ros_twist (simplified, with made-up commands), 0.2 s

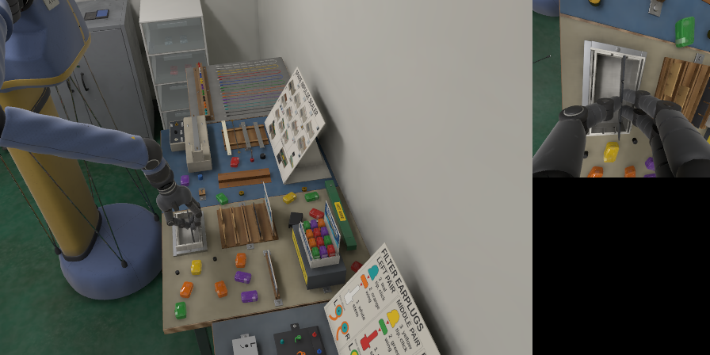R 589 -527 55, 22 7 -97, 94 26 23, 0, tips 0 -10 175, 15 9 177, -15 9 177. Base. Camera 889 -1562 1188, -2 74 -67, 100 0 -3

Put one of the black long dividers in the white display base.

twist: {linear: {x: 0.009, y: 0.001, z: -0.022}, angular: {x: 0.00, y: 0.00, z: -0.36}}
gripper: {position: 0.000}
thumb: {thumb_x: 0.000, thumb_y: 0.000, thumb_z: 0.000}
index: {index_x: 0.000, index_y: 0.000, index_z: 0.000}
middle: {middle_x: 0.000, middle_y: 0.000, middle_z: 0.000}
cmd_vel: {linear: {x: 0.000, y: 0.000}, angular: {z: 0.00}}
